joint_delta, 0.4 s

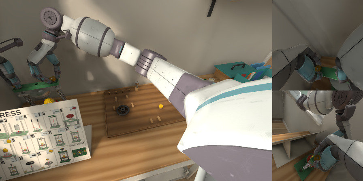R joints 94 40 -49 81 96 -88 -46, 799 -198 296, -1 0 -100, 13 99 0, 21, tips 21 38 153, 34 79 155, 9 80 154. L joints 96 10 -53 80 31 -95 50, 888 -73 297, 0 0 -100, -100 -4 0, 23, tips 21 -32 153, 34 -75 155, 9 -76 155. Torso joints 454. Base. Head -52 42. Camera 182 -67 639, 46 -59 -66, -79 -62 0

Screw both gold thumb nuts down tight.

R469559496662275611973483t503520494i498488497m499490497 L501539531466736644080482t502474492i498513496m499509495 T499 B500500500
